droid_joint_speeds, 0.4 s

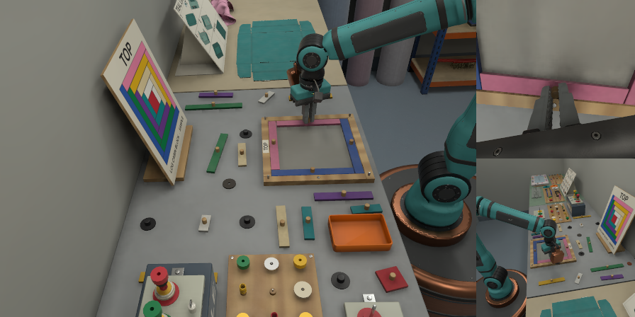R joints 11 -12 125 0 67 58, 495 -88 31, 0 0 -100, 94 35 0, 10. Camera 638 907 767, 7 -74 -67, -100 -3 -6

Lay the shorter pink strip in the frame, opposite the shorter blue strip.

[0.00, 0.01, 0.00, 0.00, 0.00, 0.00, 0.73]
